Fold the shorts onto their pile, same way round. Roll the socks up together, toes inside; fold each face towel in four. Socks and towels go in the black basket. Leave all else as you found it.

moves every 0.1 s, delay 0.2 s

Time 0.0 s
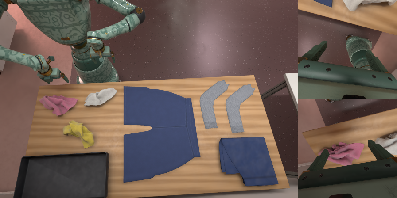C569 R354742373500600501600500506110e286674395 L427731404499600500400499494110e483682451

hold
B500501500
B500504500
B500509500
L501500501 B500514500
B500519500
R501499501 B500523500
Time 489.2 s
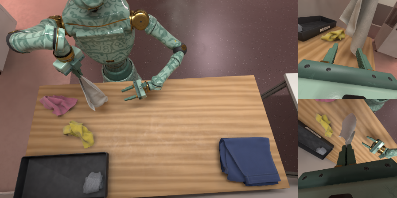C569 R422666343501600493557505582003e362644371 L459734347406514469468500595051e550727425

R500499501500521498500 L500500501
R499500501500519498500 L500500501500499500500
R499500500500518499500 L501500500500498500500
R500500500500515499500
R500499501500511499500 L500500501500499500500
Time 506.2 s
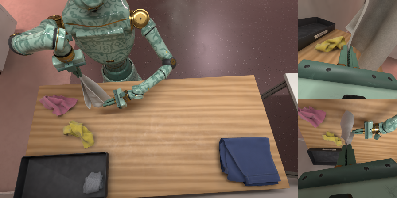C569 R422666343500600493595502532003e363646370 L431733332406515470470500595004e533729401

hold
hold
hold
hold
hold
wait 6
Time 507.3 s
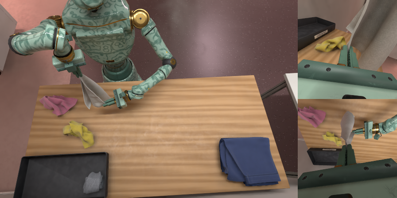C569 R422666343500600493595502532003e363646370 L431733332406515470470500595004e533729401

hold
hold
hold
hold
hold
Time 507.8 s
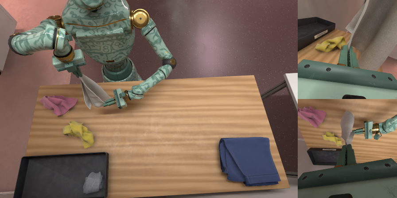C569 R422666343500600493595502532003e363646370 L431733332406515470470500595004e533729401

hold
hold
hold
hold
hold
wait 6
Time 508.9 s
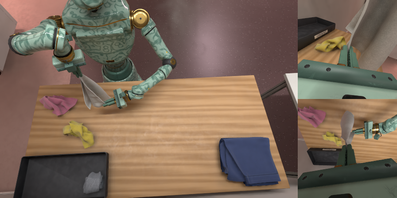C569 R422666343500600493595502532003e363646370 L431733332406515470470500595004e533729401

hold
hold
hold
hold
L500500500
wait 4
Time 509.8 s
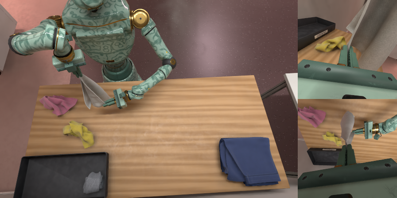C569 R422666343500600493595502532003e363646370 L431734332406515470470500595004e532729401

hold
hold
hold
hold
hold
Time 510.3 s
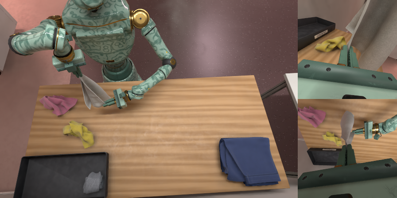C569 R422666343500600493595502532003e363646370 L431734332406515470470500595004e532729401

hold
R500499501500500499500 L501499501500500499500
R501499500500498498500 L505499502500501498500
R502498500500495496500 L510498503501501497500
R503498500500491495500 L514496503501501495500
R504497500500489493500 L518495504501502494500
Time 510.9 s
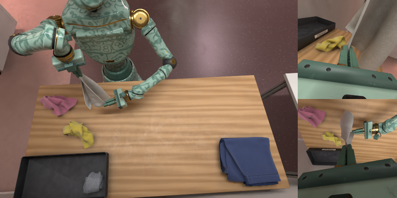C569 R422666343502600493594501533003e362647369 L431734332406517471470500596004e533729401

R505497500500488492500 L519494505502503494500
R505498500500488492500 L519493505502503493500
R504498500500487492500 L519493505502503493500
R503498501500487492500 L519493505502503494500
R503498501500488492500 L519493505502503494500
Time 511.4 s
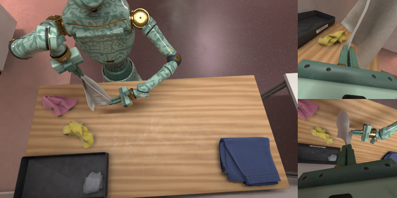C569 R424665342514599495587491549003e360651367 L440732334407526474473500596004e540721402

R503499501500488493500 L518492505502503493500
R503498501500487493500 L518492505501503493500e510481502
R502498501499488492500 L518491505501502493500
R501499501498489492500 L518491505502502493500
R501500501497489492500 L517491505502503492500
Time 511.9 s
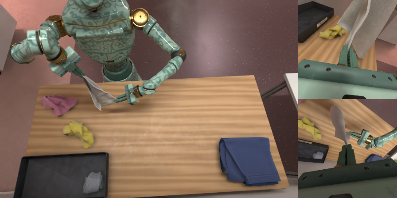C569 R426665342529596500569479569003e357656365 L451728336410540480479500598004e546713404

R501499500495489491500 L518490504501503491500
R501499500495490491500 L517489504501503491500
R500499500495490491500 L517488505502503491500
R499500500494490491500 L517488505502503491500
R499500500494490490500 L517487504501502491500
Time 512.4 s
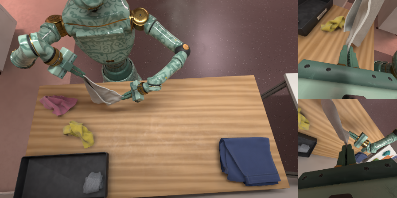C569 R427664342544590501550474583003e353664363 L461723339417553485483501598004e550704405

R499500501495490491500 L517486504501502492500
R499500501495490491500 L516486505502503492500
R499501501495490491500 L516486505502503491500
R499501501495490491500 L516486505501503491500
R500501501494490491500 L516486505501503491500
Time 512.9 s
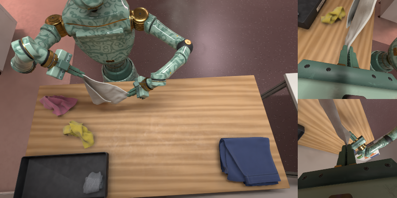C569 R427665342558581502530476592003e349673361 L470716341426566490487500599004e551695405

R501502501494492489500 L517485505501502489500
R502503502495494488500 L517483505501501488500
R501505502495495487500 L517482506501501488500
R501506503495496487500 L518481506501502488500
R501508504495496487500 L517481506502502487500
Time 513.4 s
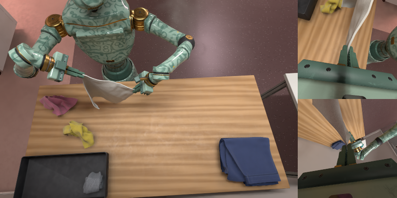C569 R427666342571571504513481597003e346684361 L478709343437578494490500600004e551686405

R502510503495495488500 L516482506502501487500
R501511503495495488500 L515485506501501487500
R501512504495495487500 L514487506501502488500
R502514503495496487500e502541510 L511490506501501487500
R502516503497498486500 L510492505501501487500
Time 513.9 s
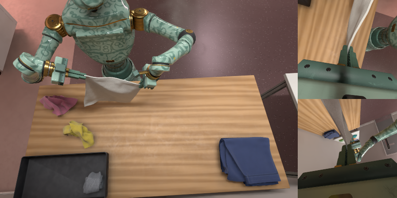C569 R428671344586551505500490599003e344701363 L488699346459591497493500600004e550676404

R503519503498499486500 L510494505501500487500
R503522503498499486500 L509494505501500487500
R503525503498499486500 L508495505501500487500
R502526503498499486500 L507496504501500488500
R502522503498499489500 L505498504501500490500
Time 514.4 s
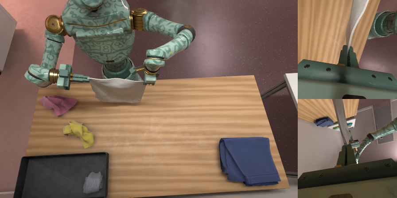C569 R429679345595530506496496600003e345724370 L494696348479598499494500600004e547667403

R502516502498499493500 L503499503501500493500
R501508502499499497500
R500502501 L500499501500501499500
hold
hold
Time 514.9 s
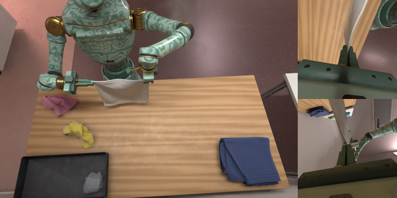C569 R430690346599510506494500600003e347739381 L497694350496600500493499600004e544662402

hold
hold
hold
hold
hold
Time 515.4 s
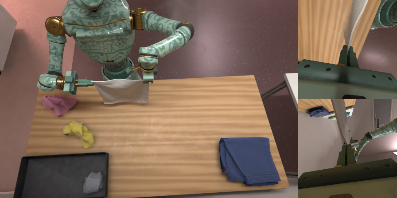C569 R430690346599511506494499600003e347739381 L497694350496600500494500600004e544662402

hold
hold
hold
hold
hold
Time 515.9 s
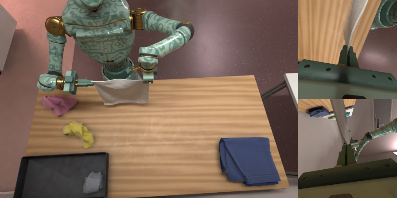C569 R430690346599511506494499600003e347739381 L497694350496600500494500600004e544662402

hold
hold
hold
hold
hold
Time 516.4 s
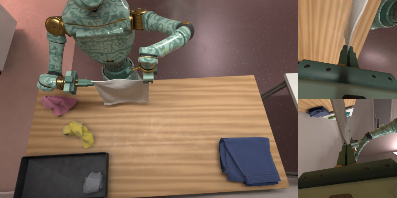C569 R430690346599511506494499600003e347739381 L497694350496600500494500600004e544662402

hold
hold
hold
hold
hold
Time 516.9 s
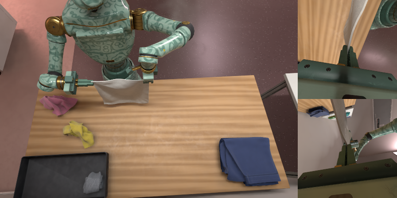C569 R430690346599511506494499600003e347739381 L497694350496600500494500600004e544662402

hold
hold
hold
hold
hold
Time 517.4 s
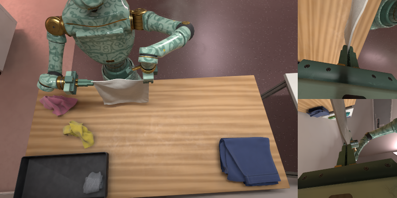C569 R430690346599511506494499600003e347739381 L497694350496600500494500600004e544662402

hold
R500506501 L501506501
R501512501 L502512501501500499500
R502518500 L503518500502500498500
R502522500 L504522500
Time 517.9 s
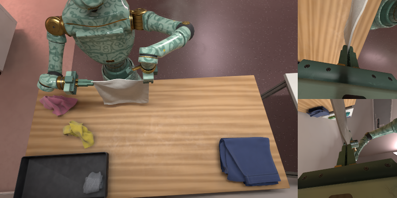C569 R430691346599511506494499600003e347739381 L497694350496600500494500600004e544663402

R501523499 L504523500502500498500
R502522499 L504522499502500498500
R502521496501500501500e503508508 L503520496503500499500
R502519493502500502500 L502519494504500500500
R502517488503501502500 L502517489504500500500
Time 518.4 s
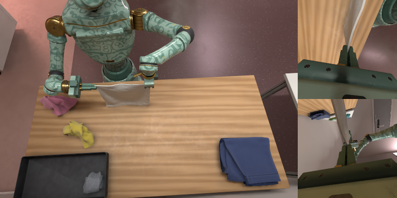C569 R431702345599510506494499600003e346745387 L499706349500600504494496600004e546668401

R502516485503501502500 L503516486504500500500
R502516482503500502500 L503516483505500500500
R503515481503500502500 L503516481504500500500
R503515481503501502500 L503516481504500500500
R503515482503501502500 L503515482504500500500
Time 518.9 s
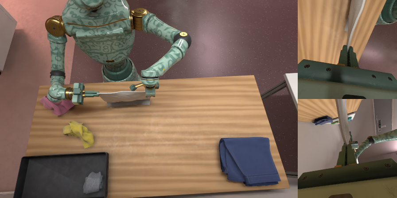C569 R432712338599513506494494600003e348745387 L500716343500599512494488599004e542673395

R502516483502500502500 L502515483
R502516483501500502500 L502516484
R502516484500500502500 L503516484
R502516484 L503516484
R502516484500500502500 L502516484
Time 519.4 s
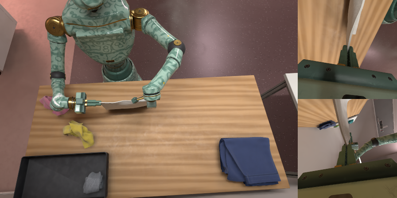C569 R434720329598516507495490599003e350742383 L501724334499598518494482598004e535679388

R502517484 L502516484
R502516484500501502500 L503517484
R502516484499501502500 L503517484
R502517483498500502500 L503516483498500500500
R502516483496499502500 L502516483496500500500
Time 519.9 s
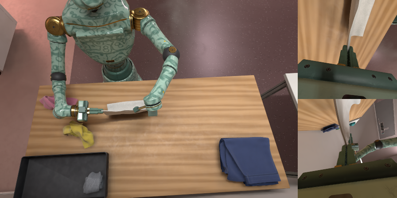C569 R435730319598519507495489599003e353740379 L503734324499598518494482598004e528685383

R503516484494499502500 L502516482493500499500
R503516484493499502500 L503516482492500499500
R502516483492498502500 L503516482491500499500
R502515483493498503500 L503515482491500499500
R502512486494499503500 L502512485493500500500
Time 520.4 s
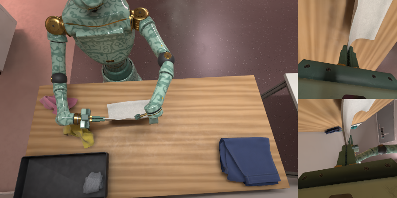C569 R437739310597522506494497600003e358735374 L504743315500599511494489599004e522691379

R502508491495499502500 L501507490495500500500
R500504496 L500503495
hold
hold
hold
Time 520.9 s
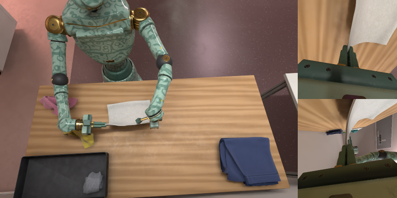C569 R437745304596526507492506599003e363728369 L505749308500600501494499600004e521694379

hold
hold
L500499501
hold
hold
